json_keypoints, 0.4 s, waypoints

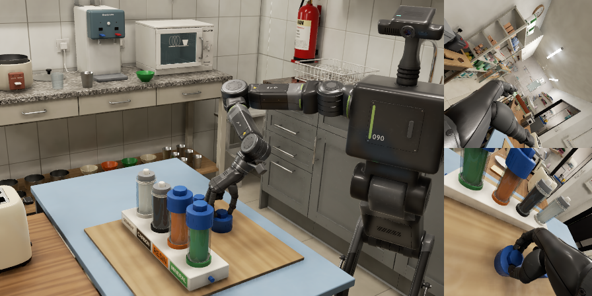R 400 -401 887, 0 0 -100, 74 -67 0, 34, tips 15 21 124, 24 70 125, 6 70 126, -10 40 66, -21 39 59. L 516 218 1237, 31 -94 16, -94 -33 -5, 96, tips 15 12 123, 21 -106 124, 4 -106 125, -13 -107 122, -28 -104 102. Base. Camera 1593 293 1610, -81 -47 -35, -52 85 4
{"right": {"points": [399.2, -401.3, 1007.5, 379.7, -383.0, 887.5, 419.4, -419.1, 887.5], "thumb": [15.0, 21.2, 124.4], "index": [23.7, 69.9, 125.4], "middle": [6.3, 69.9, 125.6], "ring": [-10.1, 39.9, 66.1], "little": [-21.2, 39.2, 59.4]}, "left": {"points": [478.9, 330.8, 1217.5, 461.7, 199.6, 1233.7, 571.3, 237.3, 1239.9], "thumb": [15.0, 12.0, 123.1], "index": [21.1, -105.6, 124.2], "middle": [4.0, -106.2, 125.3], "ring": [-12.6, -106.9, 121.5], "little": [-28.1, -104.4, 102.2]}, "base": [0.0, 0.0, 0.000]}

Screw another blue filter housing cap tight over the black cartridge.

{"right": {"points": [399.1, -401.4, 1007.5, 386.6, -389.5, 887.5, 412.3, -412.9, 887.5], "thumb": [17.9, 49.9, 115.7], "index": [21.9, 56.1, 121.6], "middle": [5.3, 55.3, 120.0], "ring": [-10.1, 39.9, 63.1], "little": [-21.2, 39.2, 56.4]}, "left": {"points": [479.0, 330.6, 1217.4, 461.8, 199.5, 1233.7, 571.3, 237.2, 1239.9]}, "base": [-0.1, 0.0, 0.000]}
